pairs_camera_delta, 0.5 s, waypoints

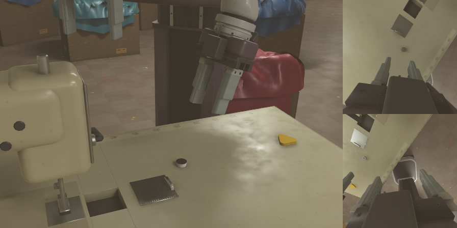R -150 -161 711, 0 90 43, -92 -18 36, 94. L 67 -22 677, -30 93 22, -68 -37 64, 44. Camera 1158, 0 -90 -43

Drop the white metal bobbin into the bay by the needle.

R: position x=+0 y=+0 z=+0 rotation rx=-0.1 ry=+0.0 rz=+0.0 | L: position x=-45 y=+78 z=+29 rotation rx=-11.5 ry=+9.5 rz=+15.9
